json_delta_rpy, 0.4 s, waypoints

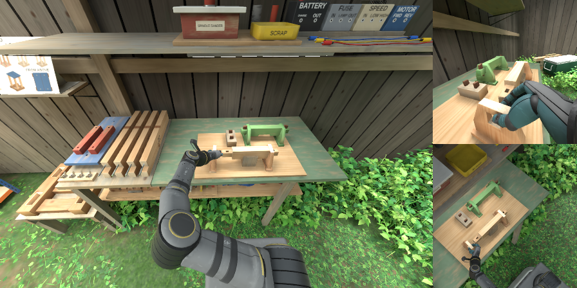R 566 152 122, 75 2 -67, 2 -100 -1, 15, tips 13 24 105, 14 53 105, 3 52 105. Base. Camera 22 158 699, 73 -2 -69, -3 -100 0

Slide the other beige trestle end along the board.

{"arm": {"position": {"x": 0.1, "y": -0.2, "z": -0.2}, "grip": 0.35, "thumb": {"thumb_x": -1.0, "thumb_y": -6.5, "thumb_z": 0.1}, "index": {"index_x": 0.4, "index_y": 6.6, "index_z": 0.1}, "middle": {"middle_x": -0.1, "middle_y": 7.3, "middle_z": 0.1}}}
